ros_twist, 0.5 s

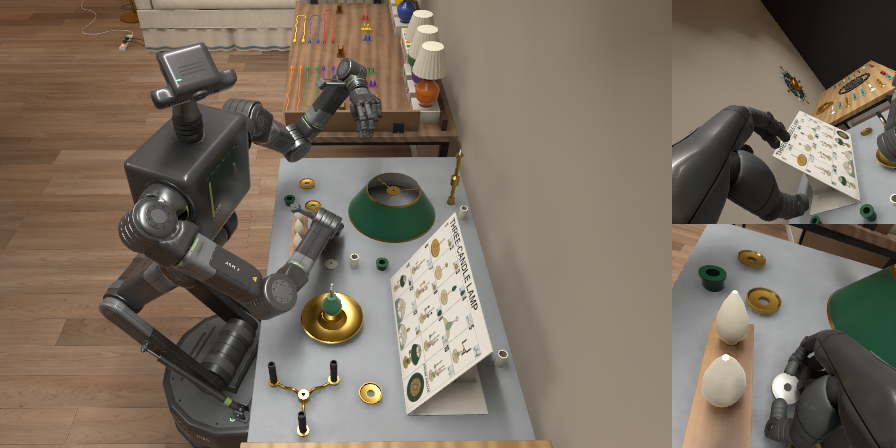R 223 257 -3, -31 2 -95, 6 100 0, 15, tips 17 25 107, 18 66 107, 6 44 69, -10 40 61, -21 40 55. L 328 370 340, 35 -54 -76, -42 64 -65, 63, tips 15 -8 125, 24 -85 126, 6 -86 125, -10 -41 66, -21 -39 59. Base. Camera 681 -864 1197, -24 69 -69, 94 33 0

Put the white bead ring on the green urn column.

right_twist: {linear: {x: 0.002, y: -0.002, z: 0.048}, angular: {x: 0.00, y: 0.00, z: 0.00}}
right_gripper: {position: 0.000}
right_thumb: {thumb_x: 0.000, thumb_y: 0.000, thumb_z: 0.000}
right_index: {index_x: 0.000, index_y: 0.000, index_z: 0.000}
right_middle: {middle_x: 0.000, middle_y: 0.000, middle_z: -0.010}
right_ring: {ring_x: 0.000, ring_y: 0.001, ring_z: -0.006}
right_little: {little_x: -0.001, little_y: 0.002, little_z: -0.004}
left_twist: {linear: {x: 0.000, y: 0.000, z: 0.000}, angular: {x: 0.00, y: 0.00, z: 0.00}}
left_gripper: {position: 0.063}
left_thumb: {thumb_x: 0.000, thumb_y: 0.000, thumb_z: 0.000}
left_index: {index_x: 0.000, index_y: 0.000, index_z: 0.000}
left_middle: {middle_x: 0.000, middle_y: 0.000, middle_z: 0.000}
left_ring: {ring_x: 0.000, ring_y: 0.000, ring_z: 0.000}
left_little: {little_x: 0.000, little_y: 0.000, little_z: 0.000}
cmd_vel: {linear: {x: 0.000, y: 0.000}, angular: {z: 0.000}}
